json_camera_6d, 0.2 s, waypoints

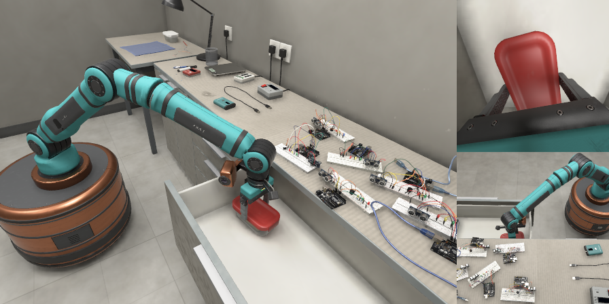R 94 195 924, 0 82 57, -75 38 -54, 97. Camera 756, 0 -82 -57
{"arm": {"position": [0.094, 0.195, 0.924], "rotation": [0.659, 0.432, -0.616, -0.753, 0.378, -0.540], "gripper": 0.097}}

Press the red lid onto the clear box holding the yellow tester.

{"arm": {"position": [0.094, 0.196, 0.925], "rotation": [0.659, 0.434, -0.615, -0.752, 0.377, -0.540], "gripper": 0.107}}
